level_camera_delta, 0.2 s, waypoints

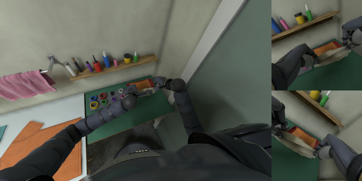R 141 521 413, -12 98 16, -29 -19 94, 0, tips 15 38 125, 17 51 126, 7 45 63, -10 43 56, -22 42 51. L 13 524 363, 30 91 28, 29 19 -94, 0, tips 15 -43 126, 16 -57 127, 6 -46 63, -11 -43 56, -22 -42 51. Base. Camera 652, 0 81 59, 100 0 0

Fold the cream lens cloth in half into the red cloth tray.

R500500500500500500501t503526489i505477489m500500501r500500500l501499500 L500500500t503472488i506527488m500500500r500500500l500500500 B500500500
